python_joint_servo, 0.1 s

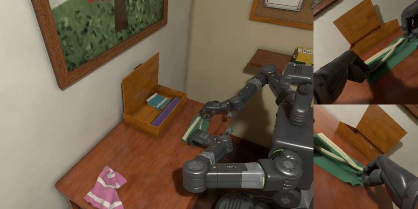R joints 102 67 -115 135 9 -56 92, 489 -205 24, 40 9 -91, 90 15 40, 0, tips 15 38 124, 21 50 126, 4 48 125, -12 47 122, -28 49 110. L joints 96 30 -110 131 9 -80 109, 465 9 24, 39 -22 -89, -89 16 -43, 0, tips 15 -35 124, 21 -47 124, 4 -45 125, -13 -47 121, -28 -49 109. Torso joints 183. Camera 237 894 982, 37 -69 -62, -88 -47 0
right.servo_j([1.780, 1.165, -2.007, 2.354, 0.152, -0.973, 1.606])
right.gripper.move(0.000)
right.move_thumb(0.015, 0.038, 0.124)
right.move_index(0.021, 0.050, 0.126)
right.move_middle(0.004, 0.048, 0.125)
right.move_ring(-0.012, 0.047, 0.122)
right.move_little(-0.028, 0.049, 0.110)
left.servo_j([1.676, 0.526, -1.912, 2.291, 0.158, -1.402, 1.903])
left.gripper.move(0.000)
left.move_thumb(0.015, -0.035, 0.124)
left.move_index(0.021, -0.047, 0.124)
left.move_middle(0.004, -0.045, 0.125)
left.move_ring(-0.013, -0.047, 0.121)
left.move_little(-0.028, -0.049, 0.109)
torso.move(0.183)

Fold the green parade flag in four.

right.servo_j([1.787, 1.163, -2.007, 2.352, 0.166, -0.972, 1.599])
right.move_thumb(0.017, 0.057, 0.116)
right.move_index(0.020, 0.038, 0.120)
right.move_middle(0.005, 0.043, 0.122)
right.move_ring(-0.012, 0.048, 0.122)
left.servo_j([1.679, 0.527, -1.909, 2.290, 0.164, -1.400, 1.900])
left.move_thumb(0.017, -0.052, 0.118)
left.move_index(0.020, -0.039, 0.121)
left.move_middle(0.005, -0.042, 0.123)
left.move_ring(-0.012, -0.047, 0.122)
left.move_little(-0.027, -0.049, 0.109)
